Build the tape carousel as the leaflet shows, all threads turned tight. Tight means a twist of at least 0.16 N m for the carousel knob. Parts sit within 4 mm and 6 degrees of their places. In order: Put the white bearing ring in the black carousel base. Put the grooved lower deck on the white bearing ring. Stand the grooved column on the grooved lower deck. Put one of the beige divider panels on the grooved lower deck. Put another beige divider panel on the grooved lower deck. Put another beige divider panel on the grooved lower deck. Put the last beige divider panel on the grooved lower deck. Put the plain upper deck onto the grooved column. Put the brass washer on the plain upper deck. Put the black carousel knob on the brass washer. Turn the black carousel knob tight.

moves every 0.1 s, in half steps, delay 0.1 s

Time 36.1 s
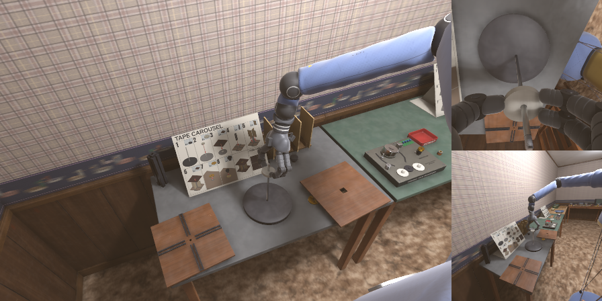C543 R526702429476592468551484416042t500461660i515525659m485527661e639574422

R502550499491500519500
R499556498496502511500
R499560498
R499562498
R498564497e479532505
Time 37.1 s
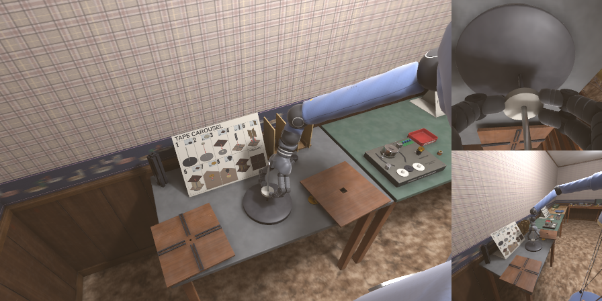C543 R526735429466586463553485417042t500461660i515525659m485527661e639596421

R500546497
R499532498
R499524498
R499520498
R499518498
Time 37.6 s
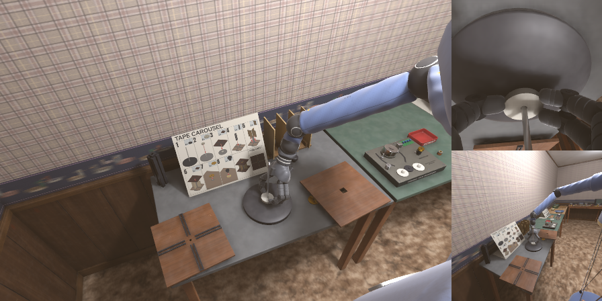C543 R526745429466586463553485416042t500461660i515525659m485527661e636603422

R500512497
hold
hold
Rt500502500i500498499m500496498
Rt500499500i500499500m500499500
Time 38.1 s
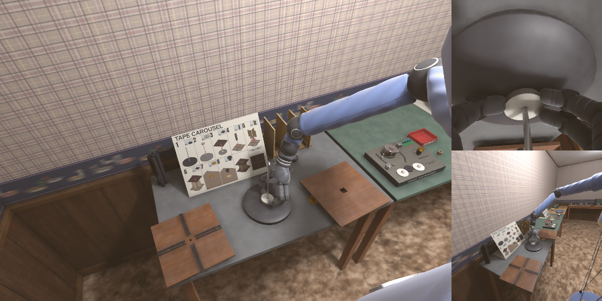C543 R526747429465587464553486416042t500462659i515526659m485528661e635604421

Rt500499502i500501500m500502500
Rt500498503i500502500
hold
R501504494496500498500
Rt500493508i500503500m500503500
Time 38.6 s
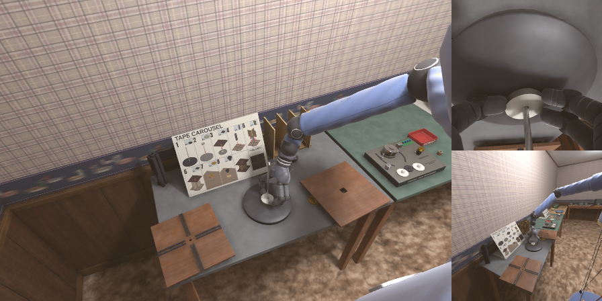C543 R525747429465587464553487416043t500463659i515528660m485530662e635604421

Rt500492508
Rt500492507i500502500
Rt500491505
Rt500493501
Rt500491502
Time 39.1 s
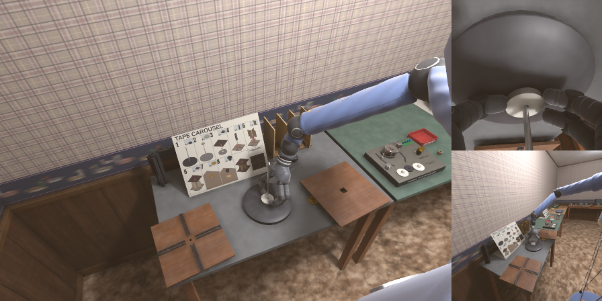C543 R526746430465587464553487416046t500463662i515530660m485533662e636604421

Rt500490503i500507505m500507504
Rt500489505m500506504
hold
Rt500489505i500504502m500501501
R499508496t500488505i500504502
Ri500504503
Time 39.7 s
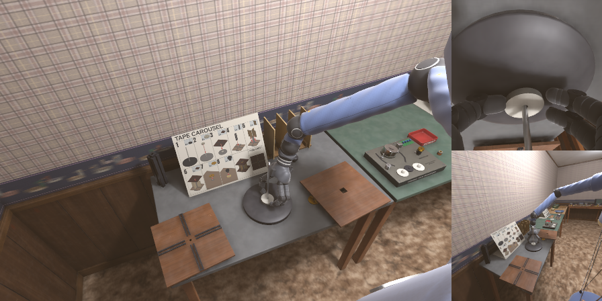C543 R526746429465587464553486416052t500462661i515535664m485538666e636604421

Rt500487508i500507507m500502504
Rt500487508i500508507
R498510494t500488508i500509507
Rt500489507i500510506
Rt500489506i500511505
